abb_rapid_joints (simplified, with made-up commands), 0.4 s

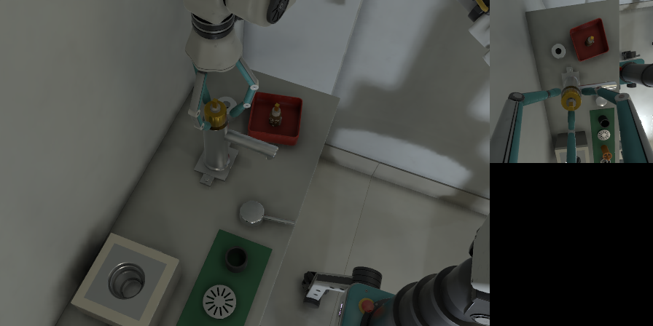R joints 107 38 -88 111 104 -96 -66, 549 -106 175, 0 0 -100, -77 64 0, 49, tips 0 -31 200, 27 15 200, -26 15 199. Torso joints 311. Base. Camera 369 355 840, 13 -49 -86, -95 -31 4
MoveAbsJ [107.5,38.1,-88.3,111.3,103.6,-95.6,-66.1], v10, fine, tool0;
g_MoveTo 48.6;
Set_thumb [0.0,-31.1,199.7];
Set_index [26.9,15.1,199.8];
Set_middle [-26.1,15.2,199.1];
Set_torso [311.4];
Set_base [0.0,0.0,0.0];

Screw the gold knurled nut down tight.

MoveAbsJ [104.1,38.0,-84.4,111.3,101.8,-98.3,-130.4], v40, fine, tool0;
g_MoveTo 48.0;
Set_thumb [0.0,-31.0,199.7];
Set_index [26.5,15.2,199.3];
Set_middle [-26.1,15.1,199.1];
Set_base [0.1,0.0,0.0];
